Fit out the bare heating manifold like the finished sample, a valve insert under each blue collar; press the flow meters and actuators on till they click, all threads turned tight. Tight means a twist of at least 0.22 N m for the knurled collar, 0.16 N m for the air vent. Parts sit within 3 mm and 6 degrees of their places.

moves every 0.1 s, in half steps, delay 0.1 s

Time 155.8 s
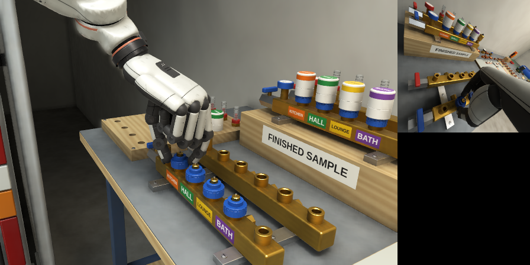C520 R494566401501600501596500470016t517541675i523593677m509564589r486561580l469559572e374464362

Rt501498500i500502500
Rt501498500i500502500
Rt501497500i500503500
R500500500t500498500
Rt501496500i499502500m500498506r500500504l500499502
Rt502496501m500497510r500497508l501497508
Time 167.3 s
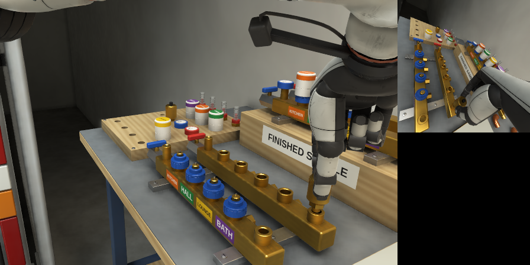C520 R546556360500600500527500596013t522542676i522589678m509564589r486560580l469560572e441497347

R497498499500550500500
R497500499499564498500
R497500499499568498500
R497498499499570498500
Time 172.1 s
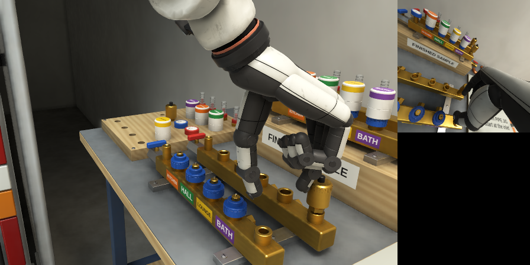C520 R532555360501600500597499525032t522527676i522599677m509562605r486557594l469556585e401468358

R541502518i500503500
R540498492i499506501
R536498471i499508501
R523498470i497509501
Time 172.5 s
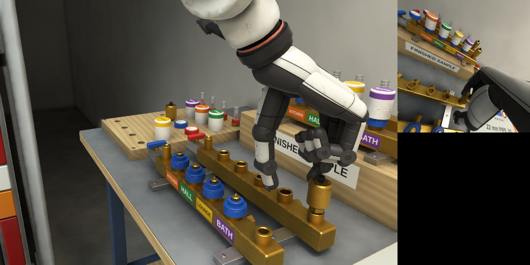C520 R539556363499600501597501526032t522527676i524599677m509562605r486557594l469556585e407471358

Ri497505500
Ri498500500
Ri499498500
R495498493i499496500
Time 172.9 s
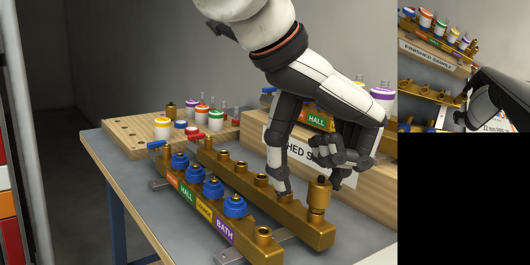C520 R541556359500600501597500526037t522527676i521610678m509562605r486557594l469556585e410472357

R491498477i500495500
R486498461i500494500
R469498465i501491499
R454498483i501490499
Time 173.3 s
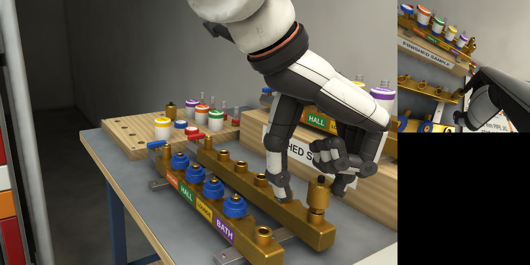C520 R539556353500600500597500525038t522527676i519611679m509562605r486557594l469556585e408471356

R451498510i502489499
R461498534i502490499
R485498556
R511500565
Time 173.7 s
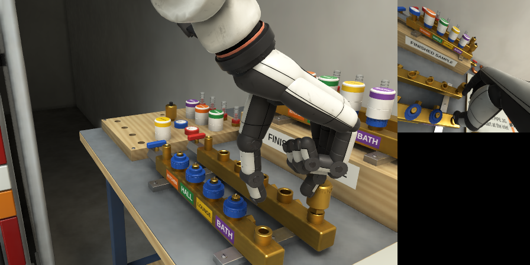C520 R532556358501600500597499525031t522527676i522597677m509561605r486557594l469556585e401469358

R531500549i501503501
R541500521i500505501
R535498483i500505500
R522498458i499504500
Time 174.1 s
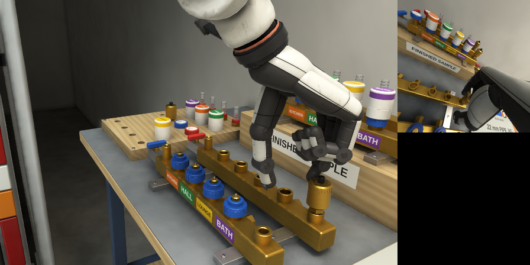C520 R538556364499600500597501525033t522528676i522601678m509562605r486557594l469556585e406470359

R503498440i499503500
R482498432i498498500
R462498448i499492499
R455498480i500489499
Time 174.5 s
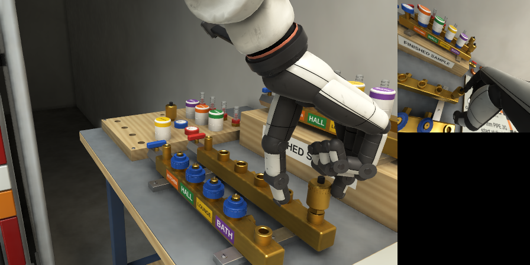C520 R538556352500600500597500526037t522527676i520610678m509562605r486557594l469556585e409472356

R461498517i501493500
R471498542i500498500
R490498560i501502500
R514500566
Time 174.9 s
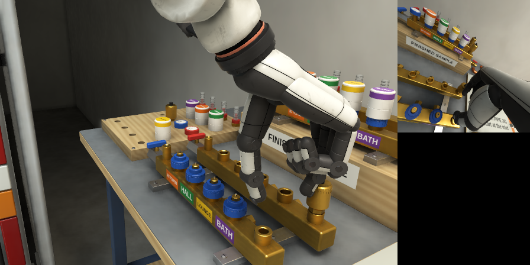C520 R531556358501600500597499525031t522527676i522598677m509562605r486557594l469556585e401469358

R531502549i500508501
R541500521i499509502
R534500486i499502501
R522498458i500499500
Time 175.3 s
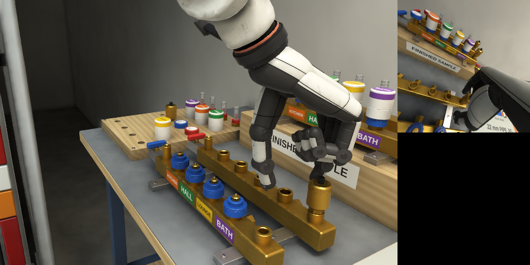C520 R539556363499600500597501525036t522527676i521607679m509562605r486557594l469556585e408471358

R503498440
R483498436i499495499
R463498450i499490499
R454498478i501488499
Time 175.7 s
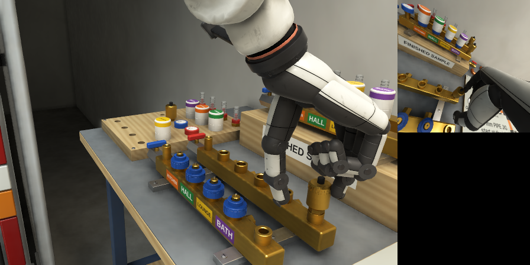C520 R539556352500600500597500526038t522527676i520611678m509562605r486557594l469556585e409472356

R460498516i501493499
R473498543i500499500
R493498561i500502500
R512500567i500506501
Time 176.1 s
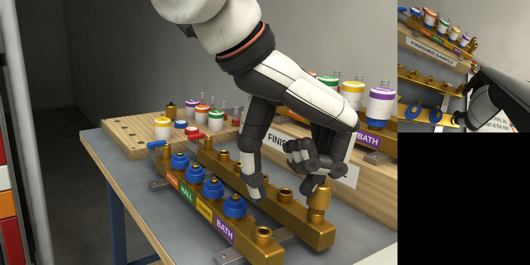C520 R532556357501600500597499525031t522527676i522598677m509562605r486557594l469556585e401469358

R531502549i500509502
R541500521i499510502
R536500485i500501500
R522498458
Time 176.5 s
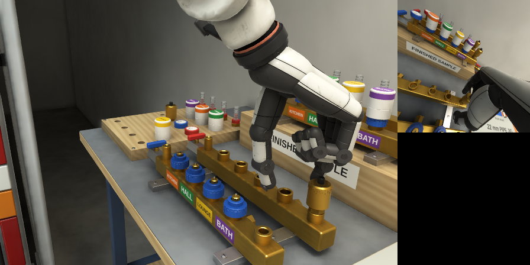C520 R538556364499600500597500526036t522528676i521608679m509562605r486557594l469556585e406470359

R501496441
R482498435i499495499
R463498450i499490499
R454498478i500487499
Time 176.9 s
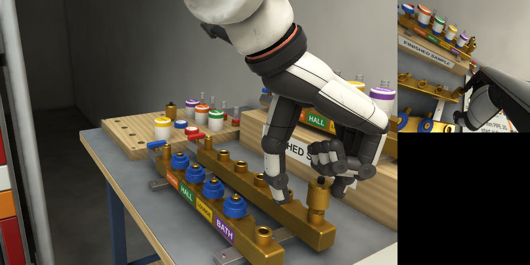C520 R537556351500600501597500526036t522527676i521608678m509562605r486557594l469556585e407471355

R461496517i501493499
R473498543i500498500
R493500561i500502501
R513502564i500506501
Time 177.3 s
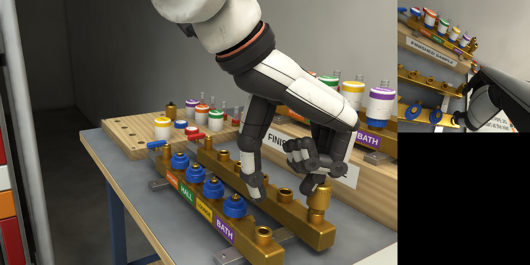C520 R532556358501600500597499525031t522527676i522597677m509562605r486557594l469556585e401469358

R530502547i500509501
R541500521t500502500i499506501
R537498487t500503500i500496500r500500499l501500499
R528498464t500510499i501487498m500500496r500500497l501500497
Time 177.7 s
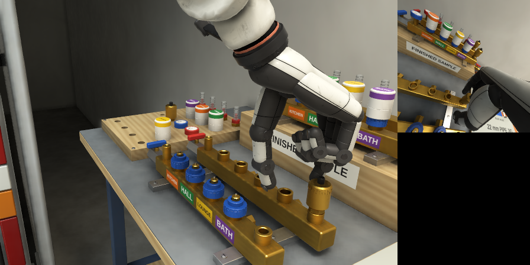C520 R539556363499600500597501525033t522529676i522604678m509562605r486557594l470556585e408471358

R524500471t500504500i500499500m500500501r499500500l501500500
R523504484t500501500i499497499m500500501r500500501l500500501
R518506495t500507499i500488498m500500499r500500499l500500499
R512502504t501520496i502477495m500499495r500500496l500500496
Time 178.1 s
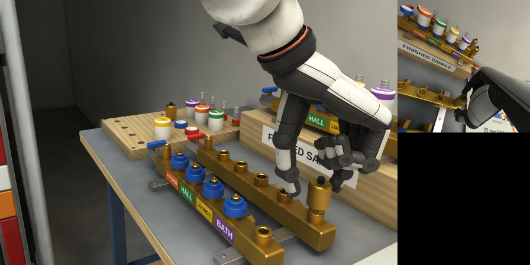C520 R544557359499600500597501526026t522534676i522601678m509562605r486557593l470556584e412473357

R505500504499502498500t502528492i503472492m500500495r500500496l501501496
R498498501499504498500t502520494m500500495r500500496l501501496
R498498501499504498500t502523493i503476493m500500496r500500496l501501497
R498498501500506500500m500500496r500501496l501501497
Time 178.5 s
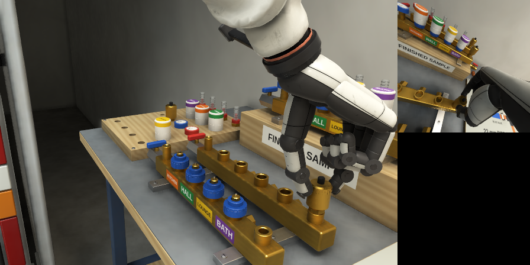C520 R546558360500600500597500524011t522544674i522591676m509561598r486557588l470557579e414474357

R497498499500512500500t503524493i504475492m500500496r500501496l500501497
R497498499500518500500m500500496r500501496l500501497
R497500499500526500500m500500496r499501496l500501497
R497500499500532500500
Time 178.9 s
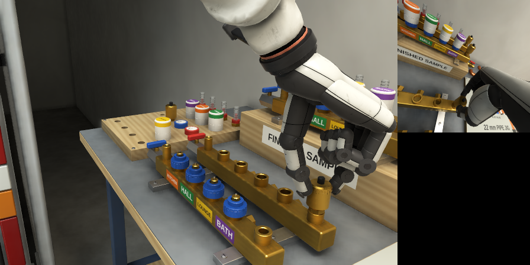C520 R546557360500600501599500514011t520544675i523590677m509561593r486558583l470558575e413474358

R497500499497536499500m500502498r499502498l500501498
R497500499497538499500
R497500499497538499500t507524493m500502498r500502499
R497500499498538501500
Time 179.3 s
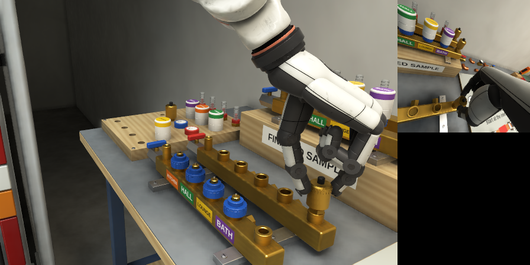C520 R546557360500600501599500484011t517544675i524590677m509564590r486560580l469559573e411472361

R497500499498538501500t510524493r500502499
R496500498498538501500
R496500498498538501500
R496500498498538501500
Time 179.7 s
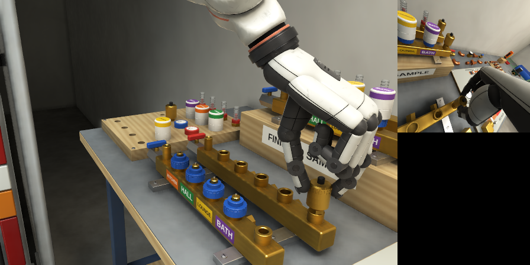C520 R546557360500600501592500461011t517545675i524590677m509564589r486561580l469559572e412473363

R497500499497530499500t512524492
R497500499498520501500
R496500501498514501500
R497498499500496500500t514525492i501477492
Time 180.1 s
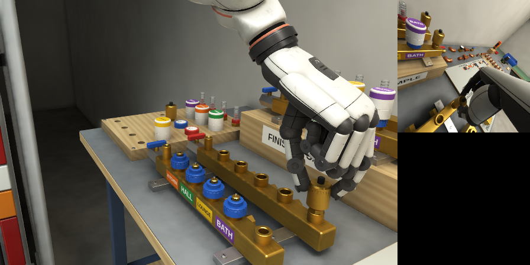C520 R546558360500600500583500445011t516544675i525590677m509564589r486561580l469559572e414474365

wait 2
Rt515525491
hold
Rt511517495i501485495
Rt502504499i500496499
Rt500499500i500501500
Rt500499500i500501500
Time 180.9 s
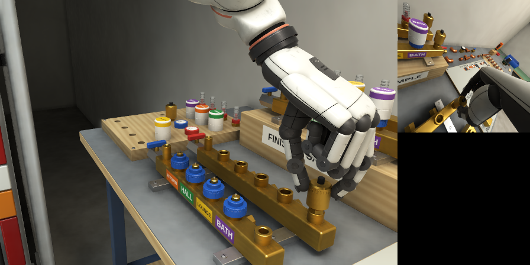C520 R546557360500600501585500448012t516544675i524591677m509564589r486561580l469559572e413474365

Rt500498500i500501500
Rt500498500i500502500
Rt502493501i500505500m500499504r500499502l500499502
Rt503493501i499508500m500499508r500500505l500499505
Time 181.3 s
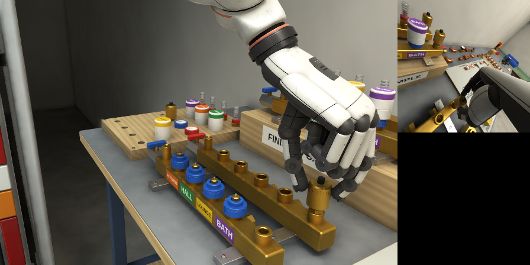C520 R546558360500600501585500447017t516541675i523594677m509564589r486561580l469559572e413474365

Rt503494501i498505501m500499508r500498505l500498504
Rt503497501i499501501m500500509r500495506l501497507
R497492499i499499501m500499508r500496506l501498506
R497476499m500499505r500498505l500501504
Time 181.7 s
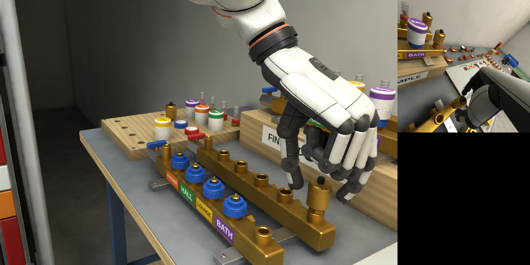C520 R546558360500600501585500447026t520533676i522600678m509562600r486557587l469556580e413474365

R497460502m500500503r500500503l501500503
R494458512r500500503
R486464526500494500500
R474472554500482500500r500501502l500500501
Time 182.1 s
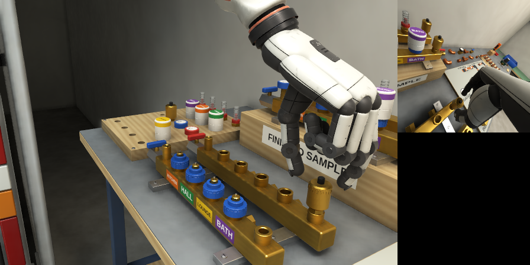C520 R545551361500600501585500447026t521533677i522600678m509562604r486556592l470556584e412473365

R463478577500472500500
R455486594500468500500
R453490601500466500500
R450494604500464500500
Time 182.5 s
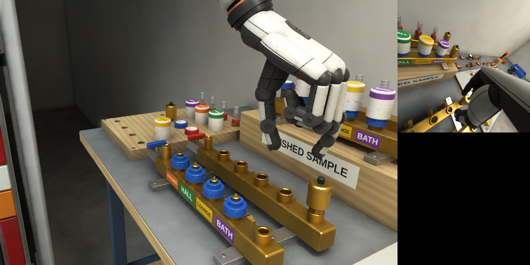C520 R537547379501600500594499466026t521533677i522600678m509562605r486557594l469556585e402469367

R451496602501464502500
R451498602501464502500
R452498603503464501500
R452500603503464501500
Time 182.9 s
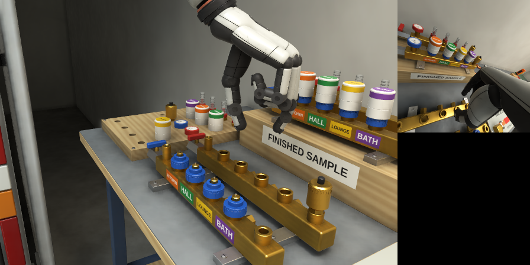C520 R528546398501600499599499489026t521533677i522600678m509562605r486557594l469556585e396467368

R453498601503466501500
R452500603504464502500
R452498603504464502500
R452500603503464501500
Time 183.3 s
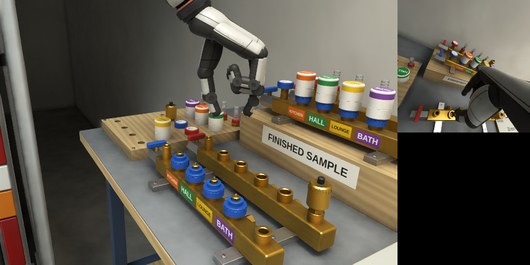C520 R518546421501600499599499515026t521533677i522600678m509562605r486557594l469556585e392466370

R451498602503464501500
R452500603501464502500
R452500603503464501500
R452500603504464502500
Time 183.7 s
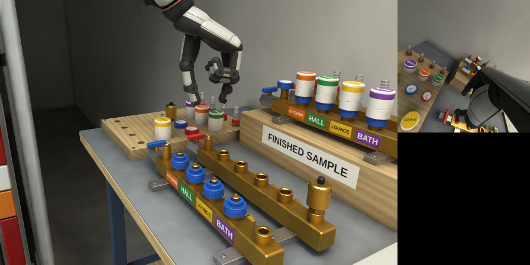C520 R507546443501600498591500541026t521533677i522600678m509562605r486557594l469556585e391467373

R454500602504464502500
R454504602504464502500
R454506602503464501500
R454512602503466501500
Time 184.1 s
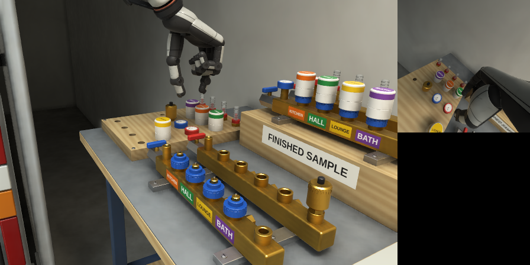C520 R496547468501600499575500566026t521533677i522600678m509562605r486557594l469556585e395469380

R456518595504466502500
R462528582504470502500
R470532562503476501500
R482534537503484501500
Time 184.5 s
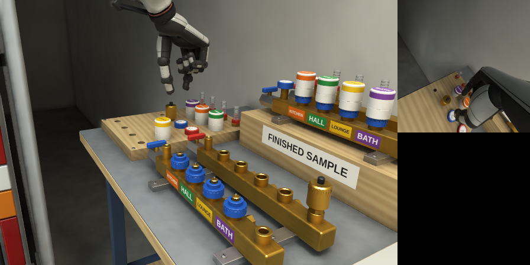C520 R487552488501600499557501582026t521533677i522600678m509562605r486557594l469556585e399472387

R492528517504490502500
R498516504
hold
R501498497502500499500
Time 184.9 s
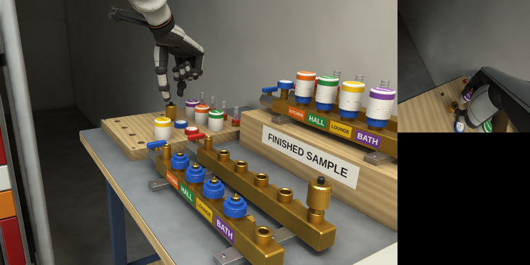C520 R485557492500600500552500586026t521533677i522600678m509562605r486557594l469556585e400473389

hold
hold
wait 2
R499498496
R501498494
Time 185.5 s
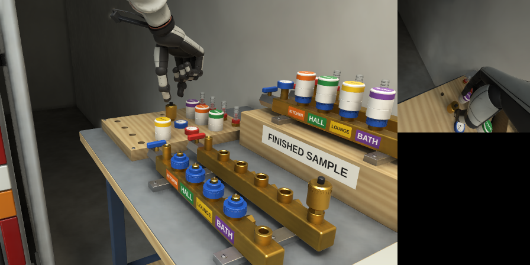C520 R485557492501600500552500586026t521533677i522600678m509562605r486557594l469556585e400473389

hold
hold
R492508496498498501500
R485520493499496503500
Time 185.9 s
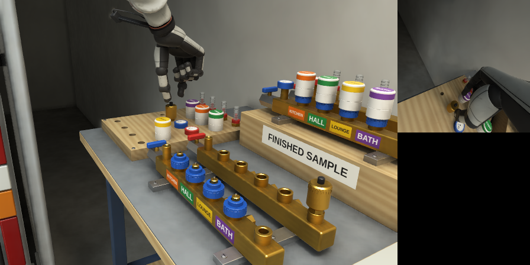C520 R485557491501600500552500586026t521533677i522600678m509562605r486557594l469556585e400473389

R487530495
R495532496
R499530498
R499522498
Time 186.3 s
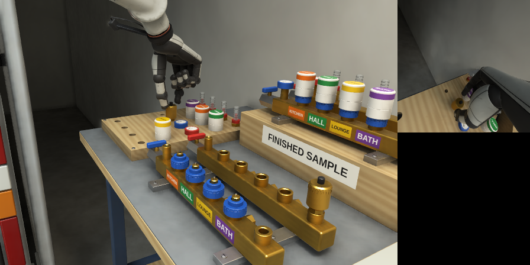C520 R483564490500600500550501587026t521533677i522600678m509562605r486557594l469556585e401473389

hold
R499500498
hold
Rt501505500i500493500
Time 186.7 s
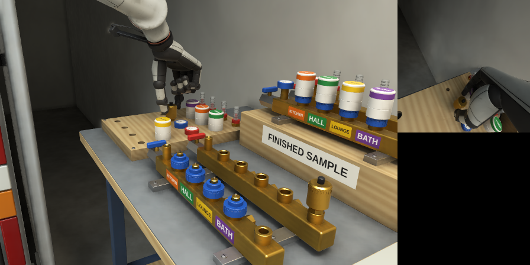C520 R483566491499600500550500587026t521533677i522600678m509562605r486557594l469556585e401473389

hold
Rt500505500i500493499
Rt500504500i500493499m499500501
Rt500504500i500494500
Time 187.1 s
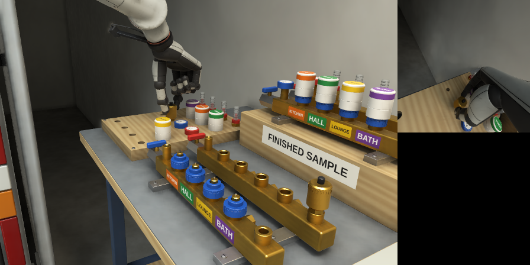C520 R483566491499600500550501587016t521539677i522591678m509562605r486557594l469556585e401473389

Rt499500500
Rt500503499i500498499
Rt501509498i501493497m500500496r500501497l501500497
Rt502516496i502488496r500500496l501501496
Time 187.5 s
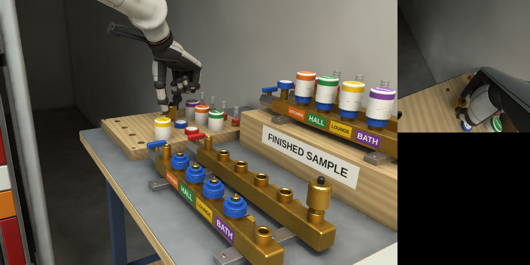C520 R483566491499600500550500587015t521539677i522589678m509562605r486557594l469556584e401473389

Rm500500495r500500496
Rt501515496i502487496m500500495r500500496l501501496
Rr500500496
Rm500500496r500501496l500501497
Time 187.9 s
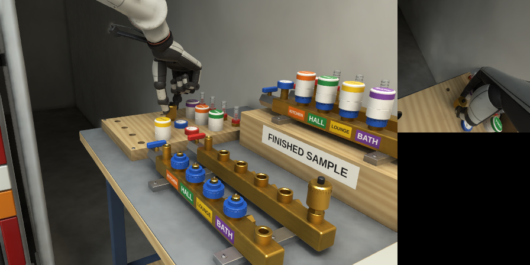C520 R483566491499600500550501587013t522541676i522588678m509563598r486557587l470557578e401473389

Rm500500496r500501496l500501497
hold
R501490497t501514497m500500496r499501496l500501497
R501476497
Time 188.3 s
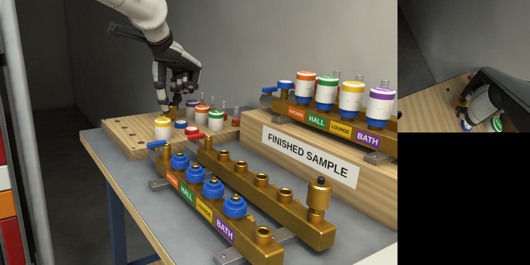C520 R483566490499600500550501587013t522541676i522588678m509563594r486558583l470559575e401473389

R500456493m500501496r499501497l500501497
R503440486500498500500
R509434467500494500500m500501498r500502499
R516436443500492500500
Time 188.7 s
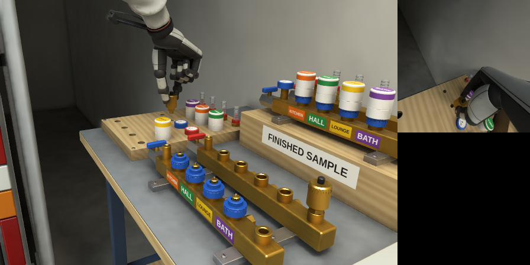C520 R484555487500600500548500588014t522541676i522588678m509564590r486559580l469560572e399471386

R522446419500490500500
R524460404500490500500
R528474396499490503500
R530482395499488503500
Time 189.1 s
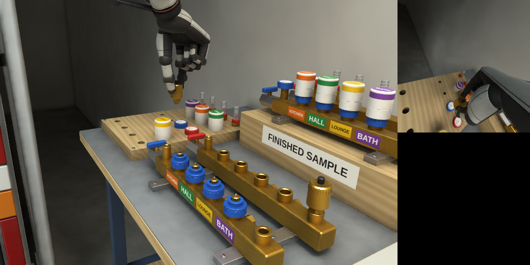C520 R489546471501600500543499590014t522541676i522588678m509564589r486560580l469560572e397469379

R528490393498488501500
R528494393498490501500
R527496391498490501500
R528498393498490501500
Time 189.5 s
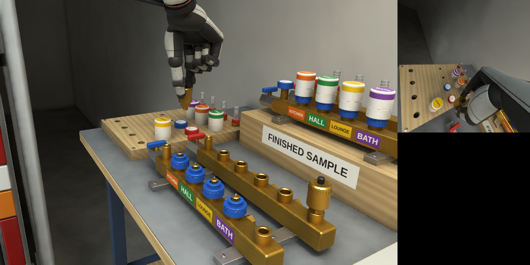C520 R496544446501600501534499594014t522541676i522588678m509564589r486560580l469560572e396467371

R528500393498490501500
R528500393498490501500
R528500393498488501500
R528500393497488502500
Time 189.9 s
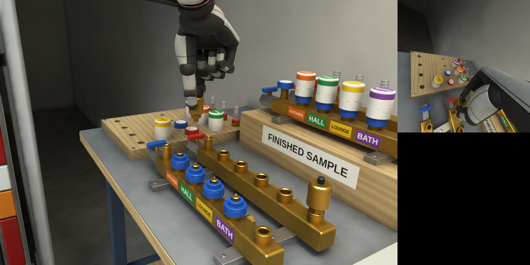C520 R502544426501600501528499596014t522541676i522588678m509564589r486560580l469560572e397468368

R528502393498490504500
R528500393499490503500
R528500393498490501500
R528500393498490501500
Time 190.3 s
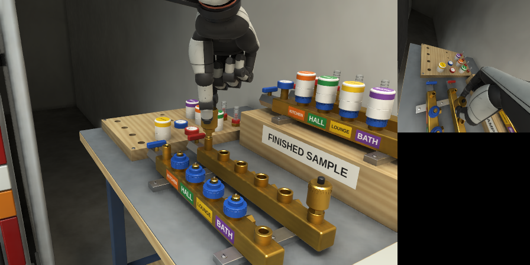C520 R509544401500600501519499598014t522541676i522588678m509564589r486560580l469560572e405470363

R528502396498490501500
R528502393497490502500
R528502393497490502500
R528506393498490501500
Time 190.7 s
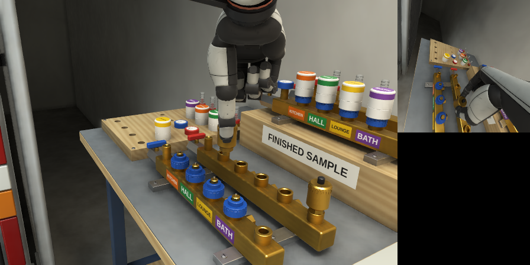C520 R515544381500600501513499599014t522541676i522588678m509564589r486560580l469560572e412473358

R528510396498490501500
R528514396498490501500
R523520406498490501500
R519526419498490501500
